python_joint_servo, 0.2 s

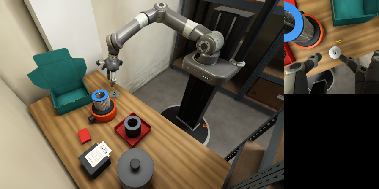R joints 89 76 81 101 117 -79 -37, 557 -373 175, 23 -9 -97, -31 -95 2, 55, tips 0 -43 176, 30 124 157, 0 35 178, -30 125 157. Torso joints 838. Base. Camera 885 342 811, -46 -52 -72, -76 65 1
arm.servo_j([1.550, 1.318, 1.408, 1.767, 2.036, -1.373, -0.654])
arm.gripper.move(0.055)
arm.move_thumb(0.000, -0.043, 0.176)
arm.move_index(0.030, 0.124, 0.157)
arm.move_middle(0.000, 0.035, 0.178)
arm.move_ring(-0.030, 0.125, 0.157)
torso.move(0.838)
base.move(0.000, 0.000, 0.000)

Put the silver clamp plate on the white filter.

arm.servo_j([1.487, 1.387, 1.331, 1.648, 2.092, -1.446, -0.740])
arm.gripper.move(0.050)
arm.move_thumb(0.000, -0.040, 0.175)
arm.move_index(0.030, 0.125, 0.157)
arm.move_middle(0.000, 0.031, 0.177)
arm.move_ring(-0.030, 0.123, 0.158)
